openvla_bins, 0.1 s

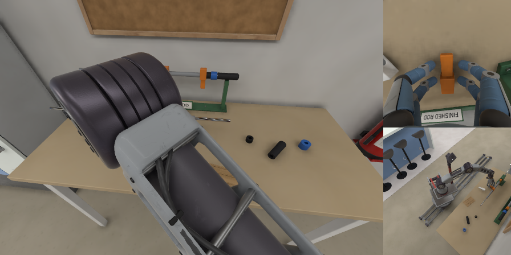R -287 73 700, 13 48 87, -92 -28 29, 44, tips 19 -30 147, 18 30 147, -18 29 146, -18 -29 146. Base. Head 30 44. Camera 561, 0 -72 -69

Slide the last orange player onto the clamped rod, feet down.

128 128 128 128 128 128 86 128 130 128 128 127 128 128 127 128 128 129 128 128 128 128 128 128
